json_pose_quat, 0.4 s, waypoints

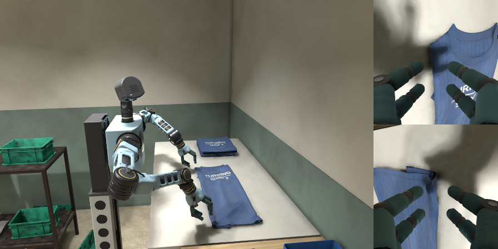R 414 -314 68, 48 0 -87, -87 0 -48, 32, tips 19 -24 131, 19 24 131, -19 24 131, -19 -24 131. L 413 275 67, 49 0 -87, 87 0 49, 32, tips 19 24 131, 19 -24 131, -19 -24 131, -19 23 131. Base. Camera 244 -1409 801, 8 96 -27, 100 -9 -2
{"right": {"position": [0.414, -0.314, 0.068], "rotation": [0.177, -0.684, 0.685, -0.178], "gripper": 0.032, "thumb": [0.019, -0.024, 0.131], "index": [0.019, 0.024, 0.131], "middle": [-0.019, 0.024, 0.131], "ring": [-0.019, -0.024, 0.131]}, "left": {"position": [0.413, 0.275, 0.067], "rotation": [0.178, 0.683, 0.686, 0.178], "gripper": 0.032, "thumb": [0.019, 0.024, 0.131], "index": [0.019, -0.024, 0.131], "middle": [-0.019, -0.024, 0.131], "ring": [-0.019, 0.023, 0.131]}, "base": [0.000, 0.000, 0.000]}

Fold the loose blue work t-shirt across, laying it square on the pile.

{"right": {"position": [0.409, -0.314, 0.108], "rotation": [0.108, -0.700, 0.697, -0.109], "gripper": 0.043, "thumb": [0.019, -0.029, 0.131], "index": [0.019, 0.030, 0.131], "middle": [-0.019, 0.030, 0.131], "ring": [-0.019, -0.030, 0.131]}, "left": {"position": [0.408, 0.275, 0.107], "rotation": [0.107, 0.698, 0.700, 0.110], "gripper": 0.043, "thumb": [0.019, 0.029, 0.131], "index": [0.019, -0.029, 0.131], "middle": [-0.019, -0.029, 0.131], "ring": [-0.019, 0.030, 0.131]}}
